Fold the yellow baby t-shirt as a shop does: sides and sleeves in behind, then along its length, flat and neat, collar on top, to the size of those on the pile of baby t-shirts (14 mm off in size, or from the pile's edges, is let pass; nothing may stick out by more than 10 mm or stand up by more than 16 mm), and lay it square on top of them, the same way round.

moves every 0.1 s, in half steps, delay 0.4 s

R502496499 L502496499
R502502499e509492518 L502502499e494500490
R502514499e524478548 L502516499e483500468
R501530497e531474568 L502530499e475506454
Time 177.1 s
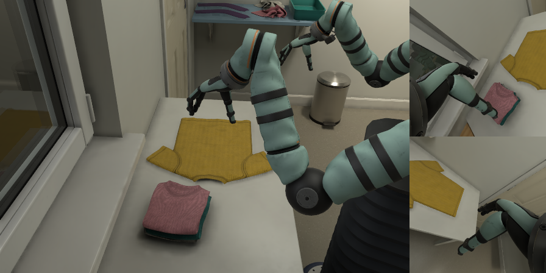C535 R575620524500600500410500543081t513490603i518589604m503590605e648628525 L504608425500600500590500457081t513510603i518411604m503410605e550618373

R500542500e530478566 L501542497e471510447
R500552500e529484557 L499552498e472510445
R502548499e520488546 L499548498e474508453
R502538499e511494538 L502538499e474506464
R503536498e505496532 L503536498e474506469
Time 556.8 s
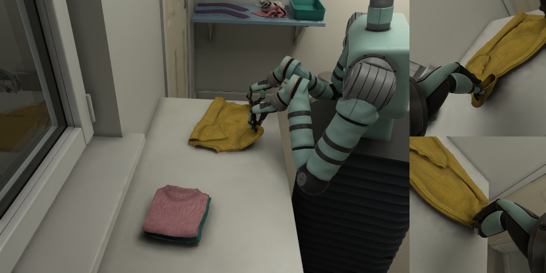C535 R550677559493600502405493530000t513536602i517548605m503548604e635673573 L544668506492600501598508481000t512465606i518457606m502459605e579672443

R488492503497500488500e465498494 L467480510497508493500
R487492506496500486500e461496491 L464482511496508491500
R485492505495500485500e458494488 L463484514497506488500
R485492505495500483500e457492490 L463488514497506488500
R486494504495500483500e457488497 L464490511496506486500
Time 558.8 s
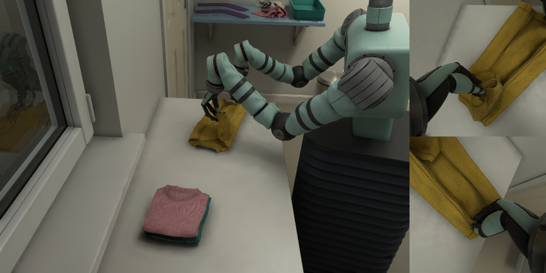C535 R537677563551584484420554526000t513536602i517548605m503548604e597657586 L510668518546586479579450464000t512465606i518457606m502459605e563653484

R498500501498500490500e485480511 L496508500496502491500e472486486
R497500499497500493500 L497506499497500493500e475488487
R497500499497500493500e488486507 L497506499497500493500e476488489
R497500499498500494500e489486509 L497506499497502493500e477490488
R500500500498500496500e490488507 L497504499498502494500e479490487
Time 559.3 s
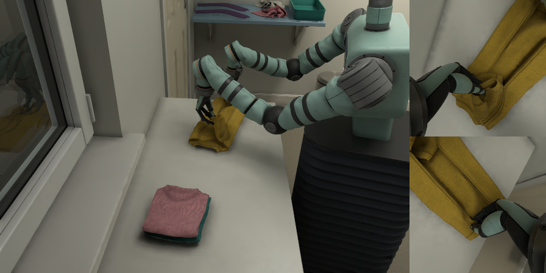C535 R535677564561577481427564523000t513536602i517548605m503547604e593651590 L507672519555579472571438465000t512465606i518457606m502459605e556648484

L499500498e485492491
R502496499499500498500 Le493496494
L506496498
hold
hold
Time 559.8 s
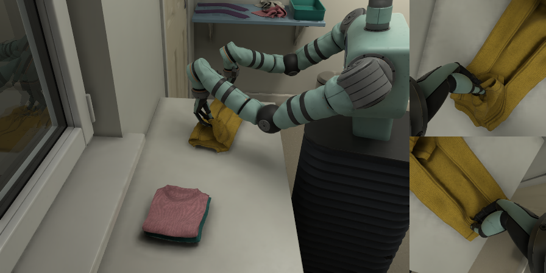C535 R535678564565574479430568522000t513536602i517548605m503547604e591648592 L506675519559575470567433467000t511465606i518457606m502459605e552646481

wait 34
L502496499499500498500
Re493492505 L499498498e483492490
R500498500501500497500 L496500500e478492484
Re492490506 L495500498499498498500e478490484
R499498498 L493502499e479486487
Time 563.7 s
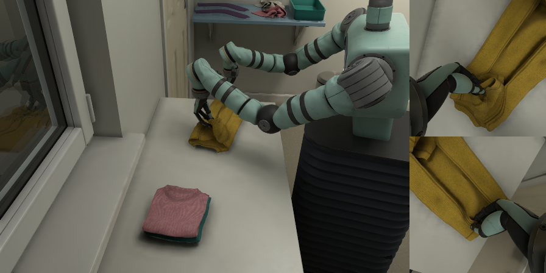C535 R535678564565573479430568522000t513536602i517548605m503547604e590648592 L506675519560574470566433467000t512465606i518457606m502459605e552646481

R497498499e493490505 L494502501501500497500e480484489
Re494490507 L496502500e480486489
R500500500 L496502502499500498500e483486490
R498500501e494492502 L497500499e483486492
Re494490507 L499500498e489490494
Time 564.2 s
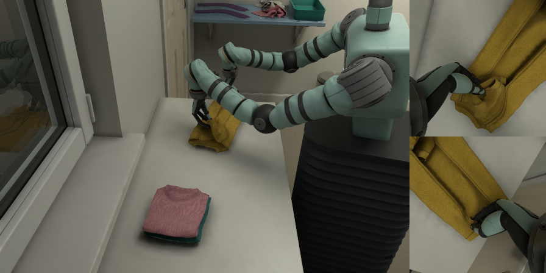C535 R534679564566572480431569522000t513536602i517548605m503547604e589645594 L504676520561573469565432467000t512464606i518457606m502459606e547643478

Le492492497
hold
hold
hold
hold
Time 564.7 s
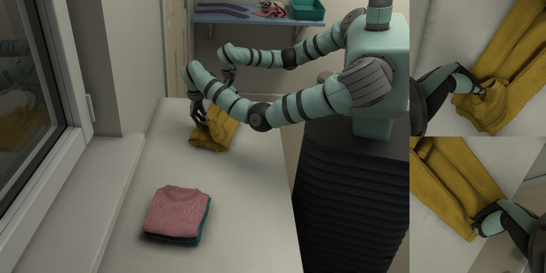C535 R533679564566572480431569522000t513536602i517548605m503547604e589644596 L503677520562572469564431468000t511464605i518457606m502459606e544641476

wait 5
R502496499499500498500
L502496499
R502500499 L500500500
Lt504476490e489492494
R504496498t501506498i500493498m501499500 L505494496t503485494i499510495m502502497
R506492498t500496501i500501500m500503501 L508490492t502492497i499506498m502501499e493500490
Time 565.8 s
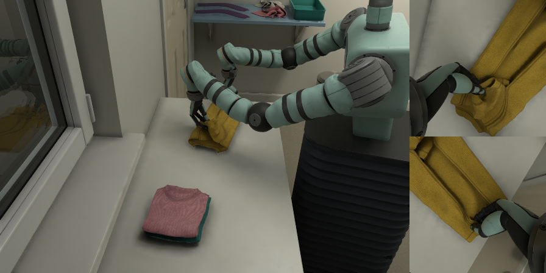C535 R533679564567572479432570522000t513536602i517548605m503547604e589643596 L503677520562572469565431468000t511464605i518457606m502459605e544641476

R507490497t499489502i500506500m500507501 L508490494t501504499i499496500m501494500e493498490
Rt499490502i500505500m500505500e499492507 L507492495t501500499i499500499m501499500e492496492
R504494498t499489502i500507501m500505501 L507494497t501505499i499495499m501493500e492496492
R504494498t500494501 Lt501510498i499487498m501489500e492496492
Rt500497500i500502500m500502500 Lt502512498i499481497m500489500
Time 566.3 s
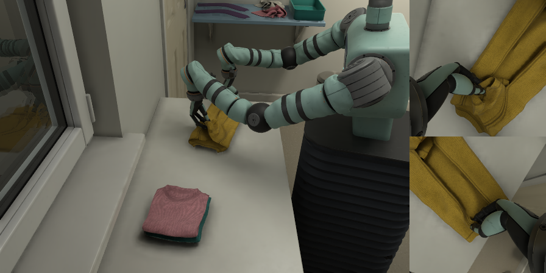C535 R534679564566572479432570522005t513533603i517549605m503550605e589643597 L503677520562572469565431468000t512466605i518456606m503457605e542641474

L501494497t500508499i500489499
R497496499 L499494498t500503501i501498501
R494498501 L496496500e489484500
R493496503 L494496501t500499501e485480500
R491494504 L492494501e485480500
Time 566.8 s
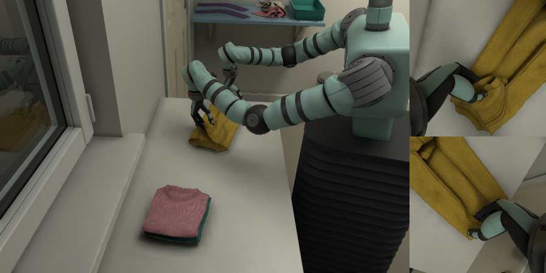C535 R534678564567572479432570522020t512523604i518555605m503555605e589642598 L504676520562572469565431468022t513477603i517441604m504445605e541640472

R490494502 L492492501e486480504
R490492502 L492492501e487480506
L496494500
hold
hold
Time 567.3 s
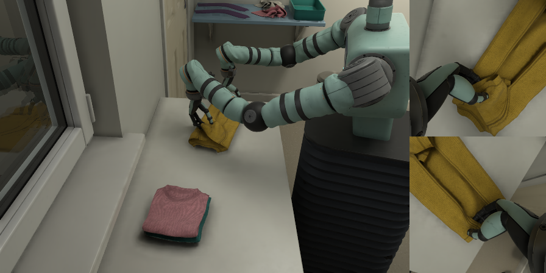C535 R532678565567572479432570522020t512523604i518555605m503555605e587641596 L501676521562572469564431468021t513477605i518444605m503444605e538636472

hold
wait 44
R499492498502498504500 L497492499
R497488499502496506500 L492488501501500502500e488482503
R498486501501494506500 L490488502502500504500e488480497
R500484500501492506500 L492486501502500506500e489484496
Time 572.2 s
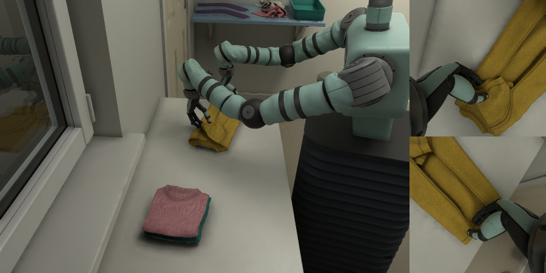C535 R531678565567572479432570522020t512523604i518555605m503555605e587641596 L500676521562572469564431468021t513477605i518444605m503444605e538635472

R502482499503492507500 L494484502503500507500e491488495
R504480498504490509500i500501500 L499482503503502507500e493492494
R506478498505484511500 L502480504504504509500
R506476499506482513500t500499500m500501500 L501478506505506511500
R506474499506480513500 L501478508505508511500
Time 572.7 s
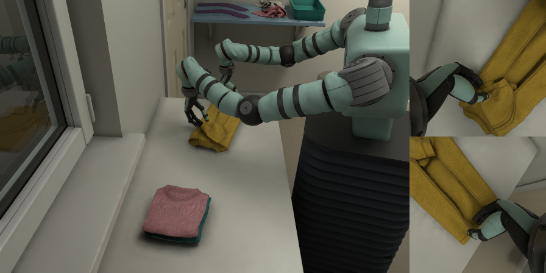C535 R530675565564575483427566519020t512523604i518555605m503555605e587641597 L498673522560574470567433467021t513477605i518444605m503444605e535632471

R508476499506478513500i500501500 L503478507505510511500t500501500i500499500m500499500
R509480500506480513500e507500510 L504480509503512512500
R509484500505480511500m500501500 L504482509503512512500
R509488500503478512500 L506484513505512511500
R511490500503478512500t500499500 L508488514505514511500t500501500
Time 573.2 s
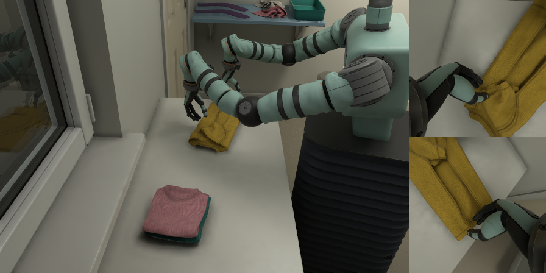C535 R531670566555583499417555508021t512522604i518556605m503556605e589641599 L497668524549582469571442459021t513477605i518444605m503444605e535632469

R513490499505480511500 L509488516503518512500
R513490499504480509500i500501500 L510488518503520512500i500499500m500499500
R513492499502478510500 L511488521505522511500
R513492499503478512500t500499500m500501500 L514490522505524511500
R513492499502478510500e518520492 L515490524505526511500
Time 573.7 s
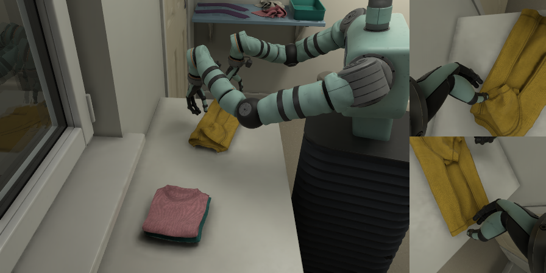C535 R533667567544589512411545493023t512522604i518557605m503557605e592643601 L497666528535587466570451448023t513479605i518443605m503443605e535633469

R513492499502478510500 L513490525505528511500t500501500i500499500e499494503
R513492499503478512500 L513490525507528510500e496494502
R513494499502476510500t500499500i500501500m500501500 L516492526507528510500m500499500e499498503
R513494499500476511500 L516492526506528508500e497492503
R513496499500478511500 L516492526506528508500t500501500e494488501
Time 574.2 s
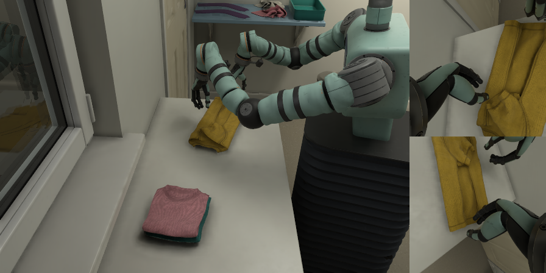C535 R536666567531592522410536475025t512521604i518558605m503558605e598648601 L500664535517592464560461431025t513479605i518442605m503442605e536633470

R513496499500480511500 L516494528507528510500e496492502
R510496498498478512500 L515496529508528509500i500499500
R508496499498478512500 L515496529508526508500
R508496499498480512500t501499500i500501500 L517496530508526508500t500501500m500499500
R508498499497480512500 L519498533508528508500e501496506
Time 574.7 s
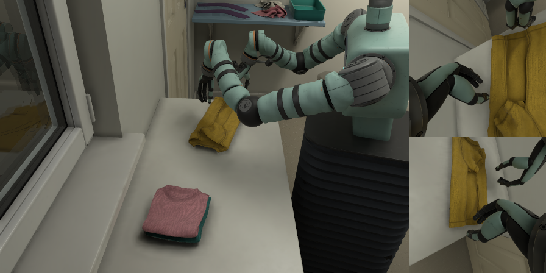C535 R538665568516595528414527456026t512520604i518559605m503559605e604652600 L503663543499594466543470415026t513480605i518441605m503441605e535632470

R508500499497478512500m500501500 L520500537509530507500e496488506
R508500499497478512500t500499500 L520500541510534509500e500492511
R507500497495478513500 L523502542512534508500
R507502497495478513500 L524504544511534506500
R506502498494478511500 L524506546511534506500t500501500i500499500m500499500
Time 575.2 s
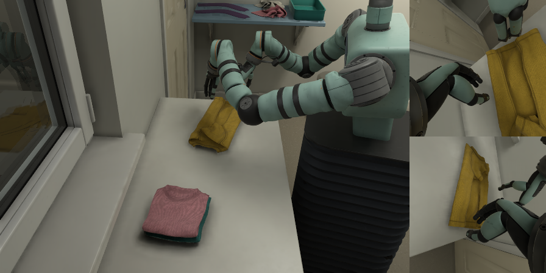C535 R539665568499596527423516438027t513519604i518560605m503559605e611657600 L507663553484596476520479404028t513481605i518440605m503440605e535631472

R506504498492478512500e524516490 L524506544511532506500
R506504499492478512500 L523506542511530506500
R506504498493480509500 L519506538511528504500
R506504498493482509500t500499500i500501500m500501500 L517508534508526503500
R504504498493482509500 L516508528508520503500
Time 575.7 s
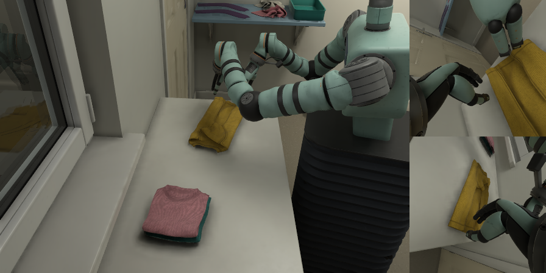C535 R540666567484597520435505424028t513519604i518560605m503560605e619661598 L512665565473596491492488401029t512481605i518440605m503440605e538632477

R504506498492484508500 L512508519507514501500
R504506498492486506500e510508487 L508508509504510500500
R502506499493486505500 L504508505
R502506499496488506500 L503510501
R502510499495490504500 L501512497
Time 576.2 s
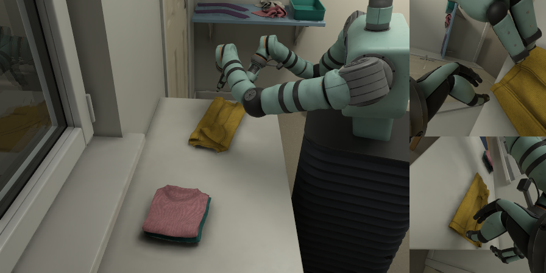C535 R541668567472596509450493414030t513518604i518560605m503561605e624663597 L516667575469595505470495405030t512482605i518440605m503439605e541632483

R502512499495490504500 L501512497
R501514497495490504500 L503512497
R501514497494492502500 L503514497
R502512499496494502500 L501512497
R502506499 L501506497
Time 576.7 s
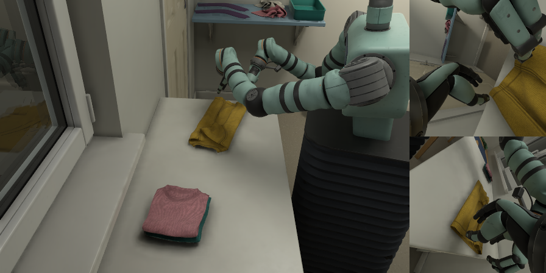C535 R541672567466594499462485409030t513518604i518561605m503561605e627665595 L517672577470595507467496406030t512482605i518440605m503439605e543633484

hold
R503498497500500500500
hold
R501496497
hold
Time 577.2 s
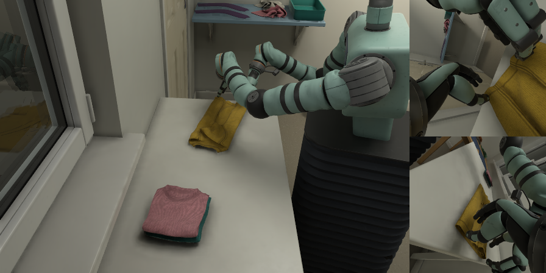C535 R541675567465594494467482408030t513518604i518561605m503561605e628665594 L517675577470595507467496406030t512482605i518440605m503439605e543634484

hold
L500498496
hold
hold
hold
R502506499 L500504496
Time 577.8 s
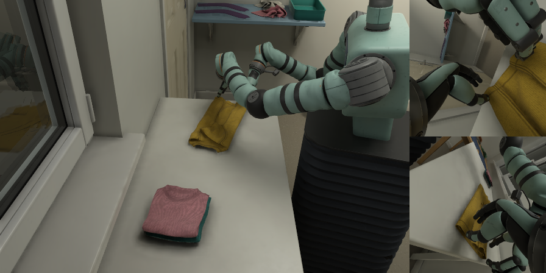C535 R541675567465594494467482408030t513518604i518561605m503561605e628665594 L517675577470595507467496406030t512482605i518440605m503439605e543634484

R502512499 L497510493
R501514497 L499514494
R500514496 L500514496
R501514497 L501512497
R501512497 L501510497
R501508497 L501508497
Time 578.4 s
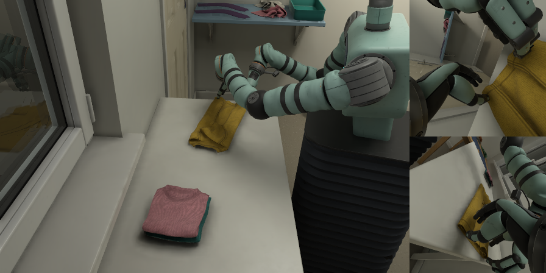C535 R541678567465594494467482408030t513518604i518561605m503561605e629666593 L516677576470595507467496406030t512482605i518440605m503439605e544635483

R502506499 L503506497500502500500
R502504499 L503504497
R501502497 L501502497
hold
Rt500502500i500498500m500498500 Lt500498500i500502500m500502500
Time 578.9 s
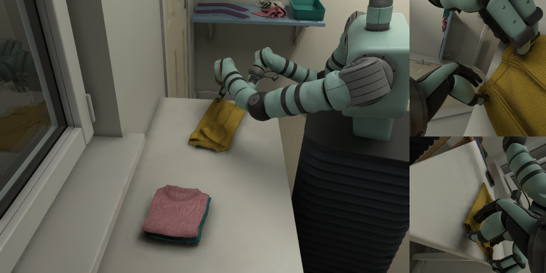C535 R541681567465594494467482408030t513518604i518561605m503561605e630667591 L516681576470595507467496406030t512482605i518440605m503439605e545636484

R500500496498498501500t501504500m500499500e496504491 Lt501495499
R500500496496498502500t501510498i500494499m500497499 L500498496498500501500t500497500m500502500
R499500494494500502500t502515497i500491498m500495499 L499498494t500497500i499502500
R498498494493502503500t502513497i500492498 L500496491t501492499i499505499m500503499
R500496496493500503500t501507498m500496499 L500496491t501486497i499509498m500505499
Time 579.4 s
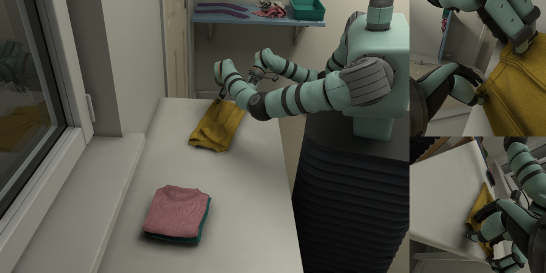C535 R541682567465593494467482407029t512518604i518560605m503560605e630667590 L516682576470595507466496406028t512481605i518440605m503440605e545636484

R500496496493500503500t500504499i500496499m500497499 Lt501487496i500509498m500506498
R499496494494500502500t500503500m500497500 L499496494t501486495i500510497m500506498
R499496494496500502500t500503500i500497500m500497500 Lt501490496m500505499
R500496496494500502500t500504499i500497500m500497500 L499496494i500505499
R500496496493500503500t500505499i500496500m500497500 L499494494t501493498i500506499m500503500
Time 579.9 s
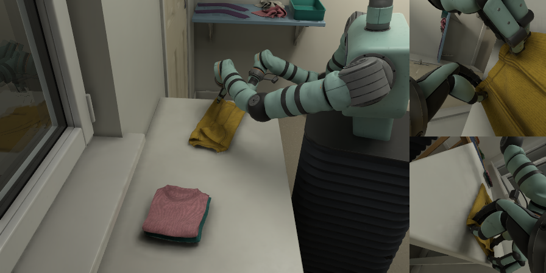C535 R541682566463592489468476409007t514533601i518551603m503554604e631668588 L516682575469595506466495406012t513470603i517448604m503445605e544637483

R500496496493500503500i499495499m500497500 L499494494i500507498
R500496496490500502500t501506498i499495498m500497499 L501496493502500499500t501492497i500508497m500503499
Rt501507498i499494498m500497499 L501496493i499509497m500503499
Ri500493498m500497499 Lt501492497
Rt501508497 Lm500502500
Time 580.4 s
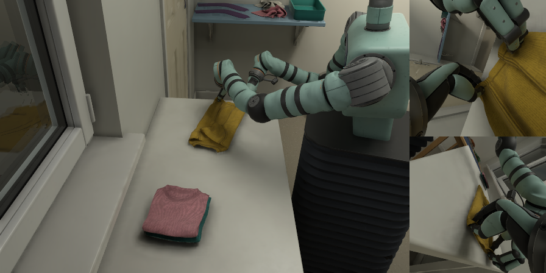C535 R540682565461590483468470410001t513536601i518548604m503550604e631669587 L515681574469595506466495406000t514463601i518451604m503451603e544637482

Rt501509497i500491498m501497500 Lt501491497m500502500
Rt501509496i500491497 Li500510497
Rt501510496i499490496m500497499 Lt501490496i500510496
Rt502511496i499490496m500497499 Li500511496m500503499
hold
Rt502511495i500489496m500497499
Rt502512495m500496499 Lt501489496
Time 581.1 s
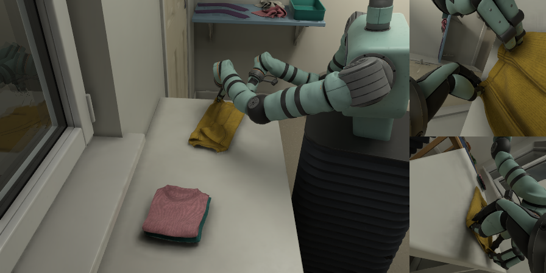C535 R540681564460589480468466411000t513537602i517548605m504546604e631669587 L515681573470595507466496406000t514463602i518452605m503455603e544637481

R501496497
R500492496 L501492497
R500488496503500501500i498488495m500496498 L501486497t501489495i499512495m501502499
R500482496504500500500t502512495 L501482497
R498480496504500498500 L500480496498500501500
R498478496504500498500 L500478496
R498476496504500498500 L500476496498500501500
R499474494506500498500 L499474494498500501500
